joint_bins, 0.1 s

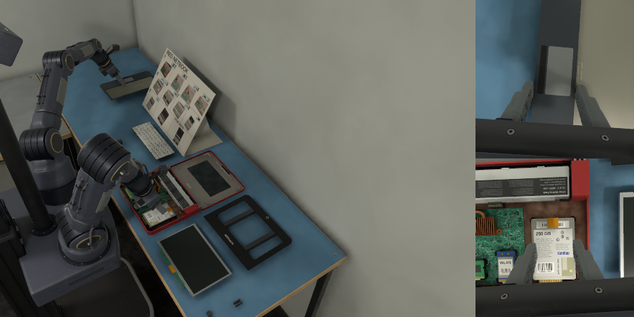R joints 1 14 26 145 -75 32 85, 322 -139 69, 36 2 -93, 6 -100 0, 45. L joints 50 51 -3 40 14 57 -59, 523 698 52, 46 1 -89, 3 -100 0, 54. Torso joints 481. Base. Camera -8 -1016 1160, 44 58 -68, 83 -56 5

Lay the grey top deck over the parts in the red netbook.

139 115 130 129 151 121 86 188 135 123 130 133 131 129 124 101 128 128 128 128
